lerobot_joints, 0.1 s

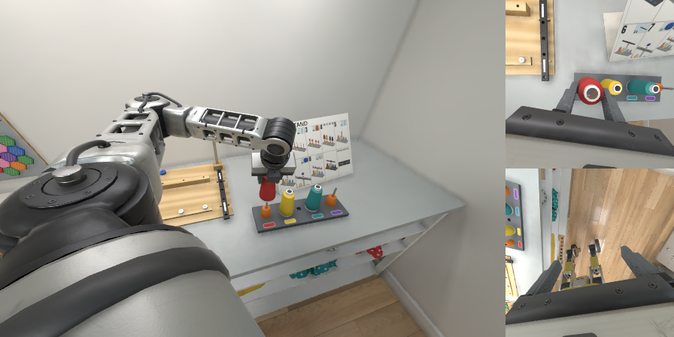R joints 125 42 -98 108 -60 97 -114, 374 -151 392, 0 0 -100, 0 -100 0, 110. L joints 83 71 -89 128 63 -95 108, 390 332 201, 25 32 -91, 78 -63 0, 43. Torso joints 447. Base. Head 49 38. Camera 96 66 552, 51 60 -62, 76 -65 0
{"right_j1.pos": 125.2, "right_j2.pos": 41.7, "right_j3.pos": -97.7, "right_j4.pos": 107.8, "right_j5.pos": -60.1, "right_j6.pos": 97.2, "right_j7.pos": -113.7, "right_grip.pos": 100, "left_j1.pos": 83.4, "left_j2.pos": 70.9, "left_j3.pos": -88.8, "left_j4.pos": 128.0, "left_j5.pos": 62.6, "left_j6.pos": -95.0, "left_j7.pos": 107.9, "left_grip.pos": 39, "t1.pos": 446.7, "forward.pos": 0.0, "left.pos": 0.0, "turn_left.pos": 0.0, "pan.pos": 49.5, "tilt.pos": 38.0}

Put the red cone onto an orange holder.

{"right_j1.pos": 125.2, "right_j2.pos": 41.7, "right_j3.pos": -97.7, "right_j4.pos": 107.8, "right_j5.pos": -60.1, "right_j6.pos": 97.2, "right_j7.pos": -113.7, "right_grip.pos": 100, "left_j1.pos": 82.8, "left_j2.pos": 71.0, "left_j3.pos": -89.2, "left_j4.pos": 128.1, "left_j5.pos": 61.6, "left_j6.pos": -94.5, "left_j7.pos": 108.3, "left_grip.pos": 34, "t1.pos": 446.7, "forward.pos": 0.0, "left.pos": 0.0, "turn_left.pos": 0.0, "pan.pos": 49.4, "tilt.pos": 38.0}
